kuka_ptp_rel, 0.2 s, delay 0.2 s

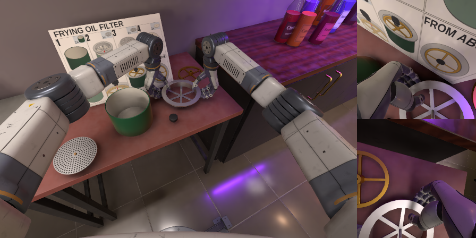R joints 70 11 -59 50 58 -95 120, 694 -86 31, 1 62 -79, 3 -79 -62, 24, tips 15 27 124, 21 67 125, 4 66 125, -12 67 122, -28 69 109. L joints 78 12 -78 50 74 -87 128, 691 63 31, 4 -61 -79, -1 -79 61, 24, tips 15 -28 125, 21 -67 125, 4 -66 125, -12 -67 122, -28 -69 109. Torso joints 605. Base. Head 0 51. Camera 126 0 530, 62 0 -78, 0 -100 0

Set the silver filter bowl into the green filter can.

R: PTP_REL {A1 1.79, A2 0.10, A3 0.88, A4 0.70, A5 0.47, A6 -2.46, A7 0.30}
R: SET_ring({ring_x 0.0, ring_y -1.8, ring_z -0.8})
L: PTP_REL {A1 1.76, A2 0.34, A3 1.01, A4 1.07, A5 0.51, A6 -2.41, A7 0.51}
L: GRIP(23.7)
